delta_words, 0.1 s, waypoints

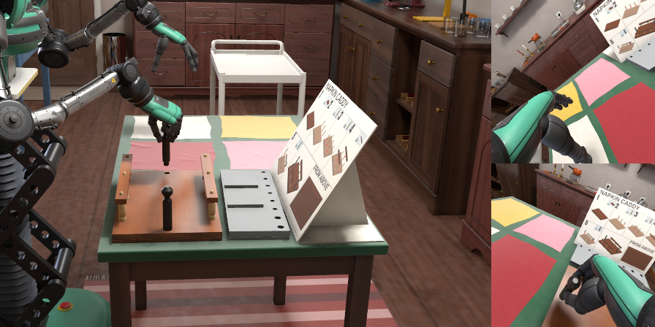R -185 526 1611, -4 96 29, 99 0 12, 8, tips 16 30 124, 16 59 125, 7 45 63, -10 43 56, -22 42 51. L -199 414 1935, 0 100 0, -99 0 -12, 96, tips 15 12 123, 21 -106 124, 4 -106 125, -13 -107 122, -28 -104 102. Base. Camera 1406, 1 34 94, 100 -3 0

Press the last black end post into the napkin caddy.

R right 1 down 6 near 1 tipaway 0 close 8t501513496i501489496m500500500r500500500l500500500 L right 0 tipaway 0 B500500501
